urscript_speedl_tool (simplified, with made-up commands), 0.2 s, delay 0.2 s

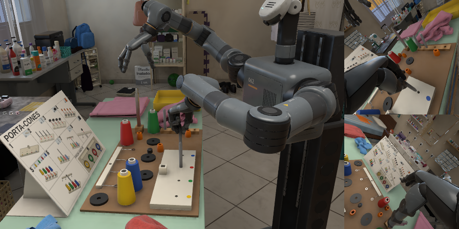R -140 282 1203, 0 100 0, -95 0 -32, 96, tips 17 -13 122, 29 106 123, 6 107 125, -18 107 121. L 20 487 1057, -5 100 5, 77 7 -64, 2, tips 17 -39 123, 25 -58 124, 6 -57 124, -13 -42 57. Camera 623, -1 37 93, 100 3 0

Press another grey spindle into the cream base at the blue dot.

right: speedl(in_tool([0.000, 0.000, 0.000, 0.00, 0.00, 0.00]), a=5)
right: rq_move(0)
right: set_thumb([0.000, 0.000, 0.000])
right: set_index([0.000, 0.000, 0.000])
right: set_middle([0.000, 0.000, 0.000])
right: set_ring([0.000, 0.000, 0.000])
left: speedl(in_tool([0.012, 0.020, 0.003, 0.03, 0.03, 0.00]), a=5)
left: rq_move(253)
left: set_thumb([0.000, 0.000, 0.000])
left: set_index([0.000, 0.000, 0.000])
left: set_middle([0.000, 0.000, 0.000])
left: set_ring([0.000, 0.000, 0.000])
